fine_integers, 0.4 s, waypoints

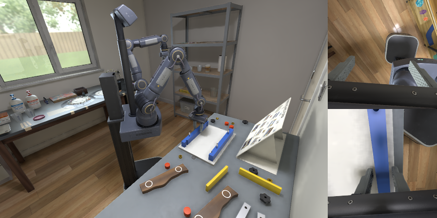R 400 -250 51, 0 0 -100, -59 81 0, 38. L 311 320 414, 0 0 -100, 0 -100 0, 110. Base. Camera 20 -1053 653, 16 88 -44, 98 -21 -6
40023,-25023,5139,9755,-29826,-22,3760,31059,31960,41407,31404,0,-33,11000,0,0,0

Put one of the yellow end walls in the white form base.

40202,-25849,9162,10209,-29707,-45,3760,31052,31963,41418,31407,-1,-17,11000,2,2,3
